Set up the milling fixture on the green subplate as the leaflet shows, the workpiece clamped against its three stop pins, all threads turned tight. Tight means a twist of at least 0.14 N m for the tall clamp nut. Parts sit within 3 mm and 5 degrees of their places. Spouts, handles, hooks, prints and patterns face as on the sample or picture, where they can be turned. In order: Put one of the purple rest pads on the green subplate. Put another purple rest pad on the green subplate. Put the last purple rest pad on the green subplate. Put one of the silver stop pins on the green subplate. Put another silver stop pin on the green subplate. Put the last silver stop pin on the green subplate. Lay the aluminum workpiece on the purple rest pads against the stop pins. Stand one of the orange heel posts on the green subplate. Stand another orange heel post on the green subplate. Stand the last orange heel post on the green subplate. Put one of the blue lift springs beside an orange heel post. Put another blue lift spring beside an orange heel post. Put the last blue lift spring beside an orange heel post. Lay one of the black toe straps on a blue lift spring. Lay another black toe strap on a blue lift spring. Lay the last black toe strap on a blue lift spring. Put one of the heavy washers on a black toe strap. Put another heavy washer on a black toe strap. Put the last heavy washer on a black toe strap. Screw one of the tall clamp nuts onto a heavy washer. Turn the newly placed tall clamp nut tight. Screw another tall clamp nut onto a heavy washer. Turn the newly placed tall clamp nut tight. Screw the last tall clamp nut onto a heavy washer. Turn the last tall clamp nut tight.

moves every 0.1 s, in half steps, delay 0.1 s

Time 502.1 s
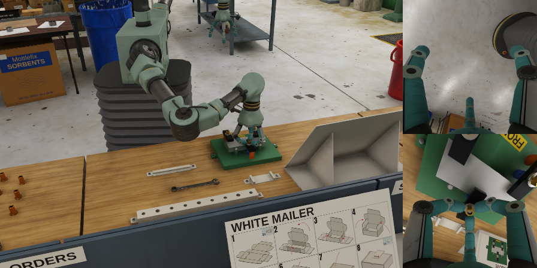C531 R541673528500600500596500527020t500482632i515509633m485509633e484628489 L527632739500600500499500400142t500582647i571459647m429459647e459559753

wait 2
R497498500500496500500
R497498500500470500500
R498498499500436500500
R498496499500400500500
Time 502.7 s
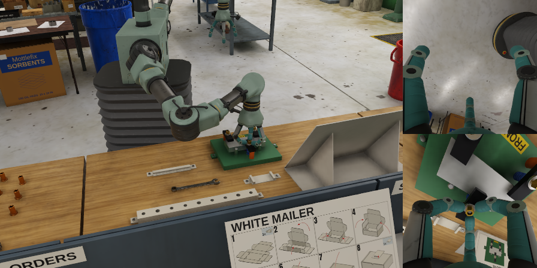C531 R541673528500600500594500535021t500482632i516509633m484509633e484628489 L527632739500600500499500400142t500582647i571459647m429459647e459559753

R498498499500378500500
R498496499501368498500
R497498500501364498500
R497498500501362498500
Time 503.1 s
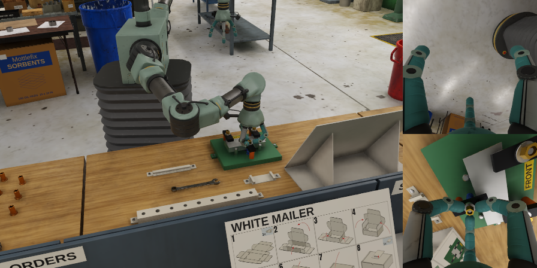C531 R541673528500600500550500586021t500482632i516509633m484509633e484624488 L527632739500600500499500400142t500582647i571459647m429459647e459559753

R497498500500362500500
R498496499500362500500
R498496499500362500500
R497496500500360500500
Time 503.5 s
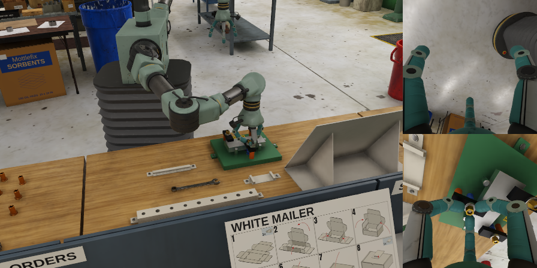C531 R541673528500600500473500596021t500482632i516509633m484509633e484619487 L527632739500600500499500400142t500582647i571459647m429459647e459559753

R497498500500360500500
R497498500502360501500
R498498499502362501500
R498496499503362500500
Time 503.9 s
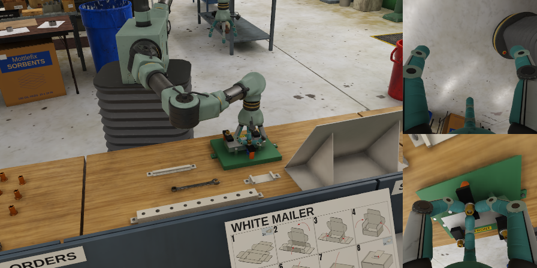C531 R541673528500600500412500547021t500482632i516509633m484509633e484616487 L527632739500600500499500400142t500582647i571459647m429459647e459559753

R498496499501362498500
R498498499501362498500
R497498500500360500500
R497498500500360500500
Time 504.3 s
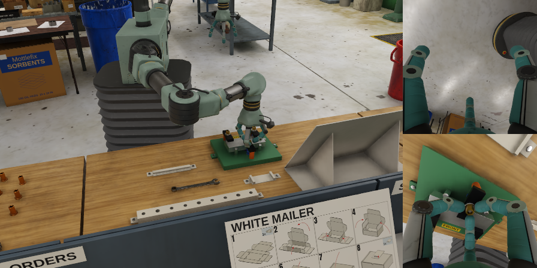C531 R541673528500600500402500479021t500482632i516509633m484509633e484612486 L527632739500600500499500400142t500582647i571459647m429459647e459559753

R497496500500364500500
R497498500501376498500
R498496499501394498500
R498498499500428500500
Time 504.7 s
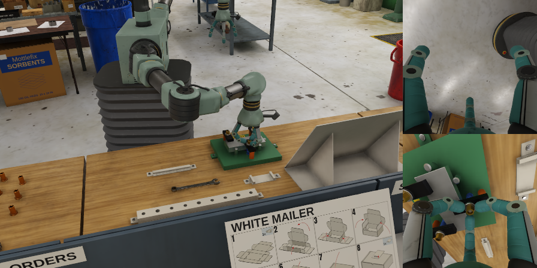C531 R541673528500600500453500412021t500482632i516509633m484509633e484610486 L527632739500600500499500400142t500582647i571459647m429459647e459559753

hold
hold
hold
hold
